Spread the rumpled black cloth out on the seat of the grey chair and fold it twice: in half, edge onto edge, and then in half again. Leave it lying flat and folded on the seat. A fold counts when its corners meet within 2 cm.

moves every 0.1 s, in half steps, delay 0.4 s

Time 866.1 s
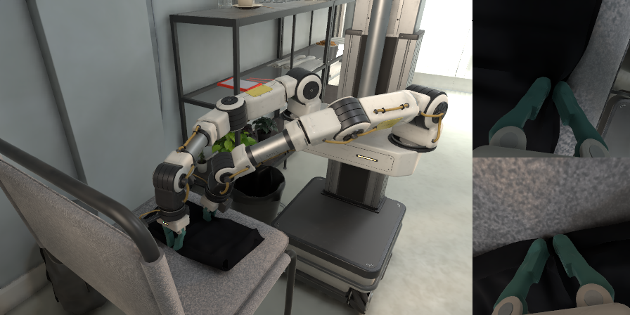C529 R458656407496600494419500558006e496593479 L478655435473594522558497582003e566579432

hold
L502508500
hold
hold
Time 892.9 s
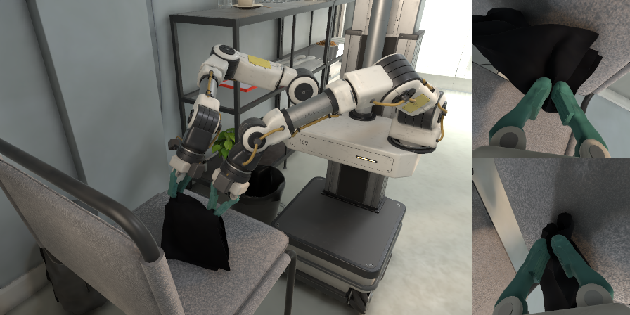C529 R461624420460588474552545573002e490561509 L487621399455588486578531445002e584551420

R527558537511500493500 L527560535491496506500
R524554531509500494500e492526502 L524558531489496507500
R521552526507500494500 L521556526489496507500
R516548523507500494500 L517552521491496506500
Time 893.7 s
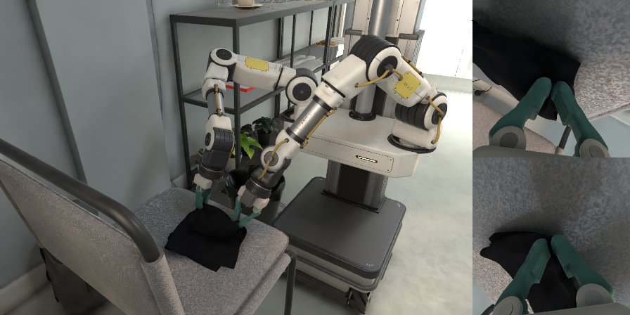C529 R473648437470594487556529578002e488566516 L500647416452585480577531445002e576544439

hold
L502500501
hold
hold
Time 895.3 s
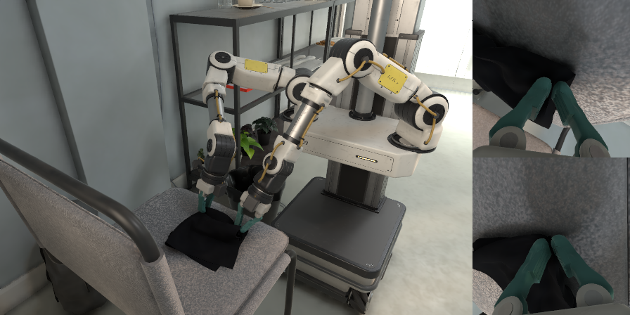C529 R474652439471595489556527579002e488568515 L501651417451584477578531445002e571546451

R491412445499474502500 L504406466511478495500
R497418443499474502500 L511416469511478495500
R500424440499472502500 L515422470511476495500
R504432439498470500500 L521432474514474497500
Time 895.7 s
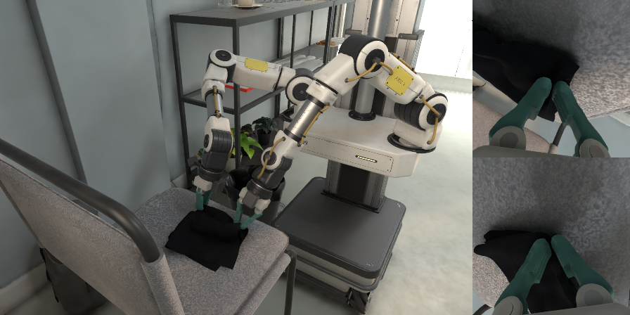C529 R473645435472595487551526582002e489565514 L500645415453585476581531450002e576543441

R508438438496468501500e501506469 L527438477516472496500
R519440432494464501500 L533440476518470498500
R529442425494462501500 L541442472518468500500
R537444421494460501500 L546444468518466500500
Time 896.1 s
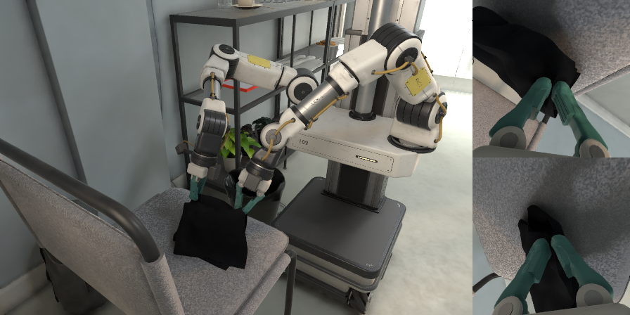C529 R471629424474595481534527590002e490561510 L502628409459588475589531466002e587537432

R543450422494462501500 L549450466518466500500
R549458422494462499500 L551458465520468499500
R556466423494462499500 L553468465518468500500
R560478426494460499500 L552480467518466500500
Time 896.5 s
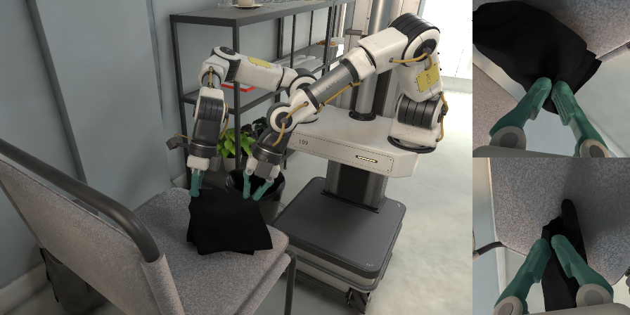C529 R474617410480594473512530595002e491562502 L508616404465591478594533488002e594532431

R563490429494462499500 L552490467517466502500
R569496428494462499500 L554496468516468506500
R577500426494462499500 L558500469514468509500
R585500424493462498500 L563502470514466509500
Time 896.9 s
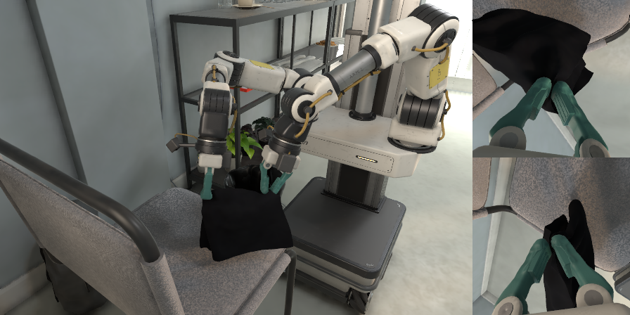C529 R484609394488593466486533593002e494562491 L518608397470594483593533514002e602528431

R585502426495462497500 L561502471514466507500
R584504428495460497500 L560502475514466507500
R575506437493462498500 L553504479514468507500
R565506447493464498500 L543506483514468509500
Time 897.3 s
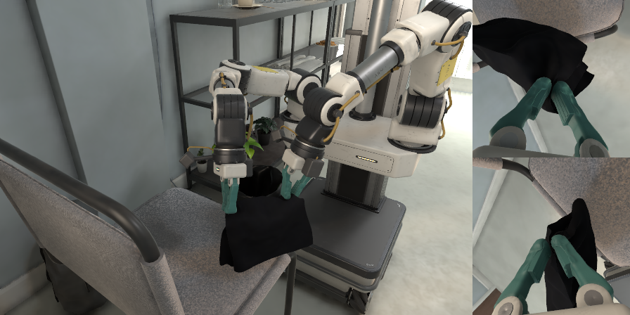C529 R498607379499592461462536585002e499566478 L529606391470594487586533539002e609526431

R554510458493466498500 L532512486513472509500
R542530469496472499500 L522530490510478508500
R532552478498482499500 L517552494508486508500
R523576484500486500500 L512574497506488509500
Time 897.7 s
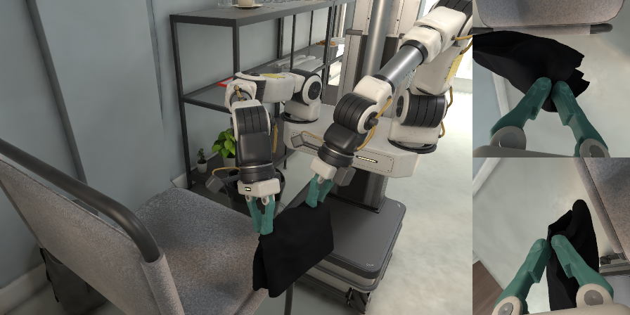C529 R512608366511591460444539573002e509570464 L539607386468594488574533558002e615523432

R518584489500488500500 L508584498506490509500
R509560496498492500500 L504558501
hold
hold
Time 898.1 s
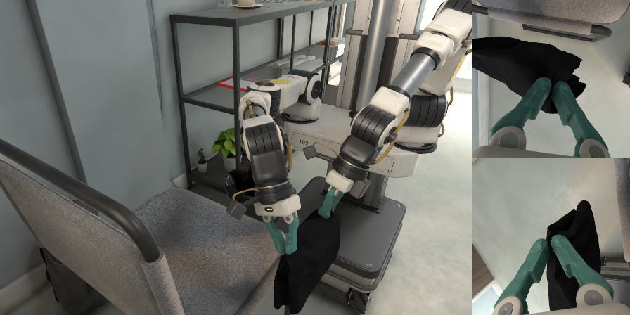C529 R523615358522589460430542557002e518576456 L546614383463593491560531574002e617524430

R501496504
hold
hold
hold
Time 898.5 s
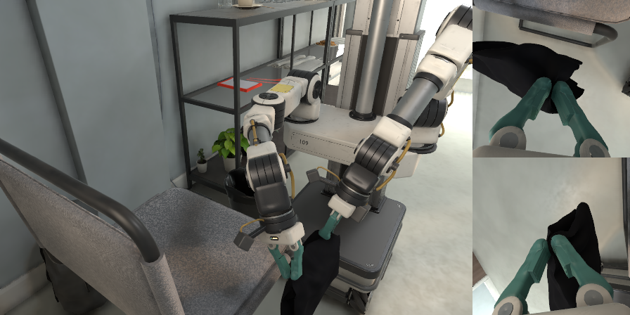C529 R525627356524589461426542553002e521582455 L547626383460591492555531577002e616528424

L500498500500498500500
L499498502
hold
hold
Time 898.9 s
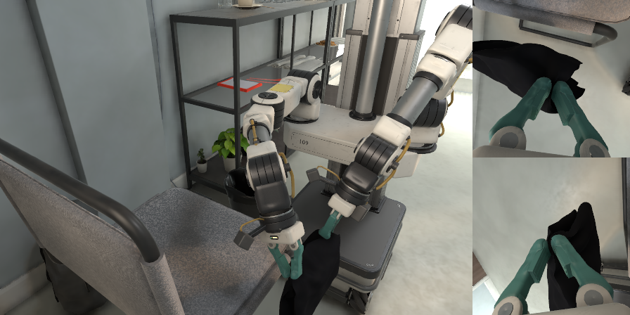C529 R525627356524589461426542553002e520582455 L547625383460591491555531577002e616528424

hold
hold
hold
hold
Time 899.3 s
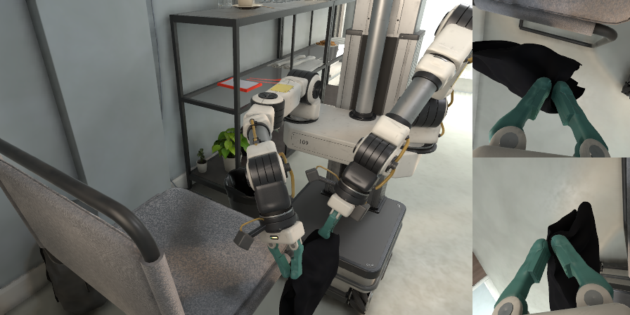C529 R525627356524589461426542553002e520582455 L546625383460591491555531578002e616528424

hold
hold
hold
hold
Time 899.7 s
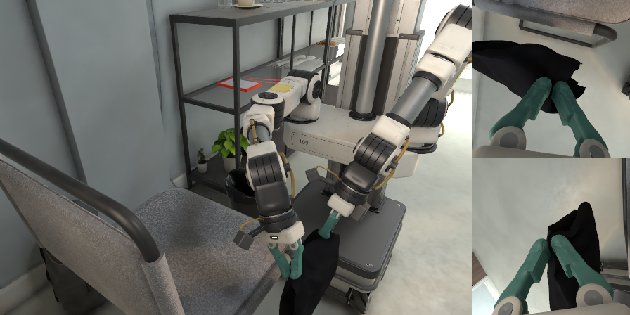C529 R525627356524589461426542553002e520582455 L546625383460591491555531578002e616528424

hold
hold
hold
R476510518503500503500 L475512516500500502500
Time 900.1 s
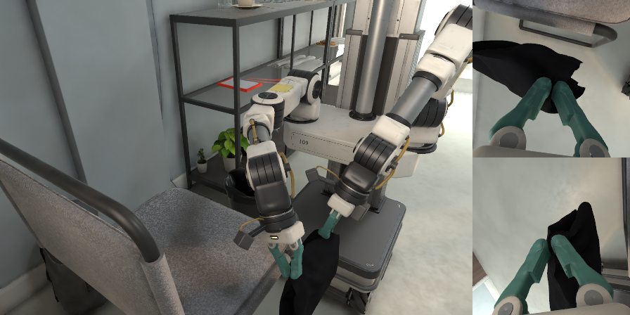C529 R525627356524589461426542553002e520582455 L546625383460591491555531578002e616528424

R451522534506500507500 L450524533
R435524545506500507500 L435524545500502502500
R434516549504498507500 L435514546
R434508551503498505500 L436506548500500502500
R434504551503500505500 L434502549
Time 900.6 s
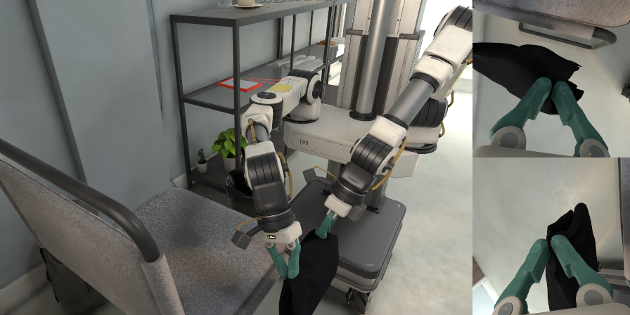C529 R523628358522590462426541553002e519582455 L543627385460591492555531578002e615529424

R436502548505500503500 L436500548498498499500
R437500546505500505500 L439502546492496494500
R442500543505500505500 L446502542484492485500
R448498539504500507500 L450500539478490478500
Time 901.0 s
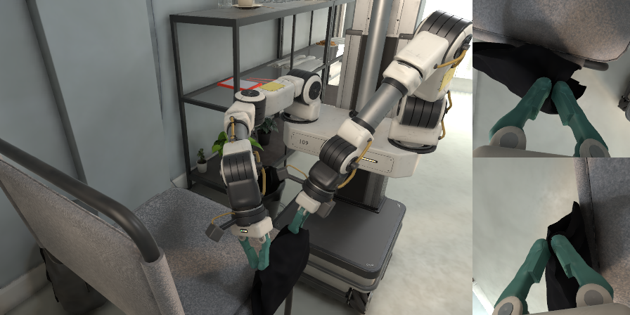C529 R511631366519592464424536554002e509582463 L532630392459591492555531577002e605531424

R450500539504500507500 L451496536474488476500
R451500536506500507500 L453496534472486476500
R451500536506500507500 L454500532472486478500
R453500536503500505500 L454502532470484478500
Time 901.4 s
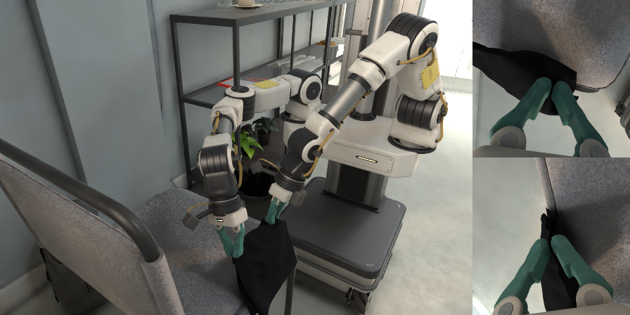C529 R497632376515593468423532555002e502581470 L518631402466593485555532577002e593532432

R453504536503500505500 L455502534470486478500
R453508536 L453506536473486480500
R451522536503500505500 L453522536483492490500
R449536537503500505500e488524517 L451538536
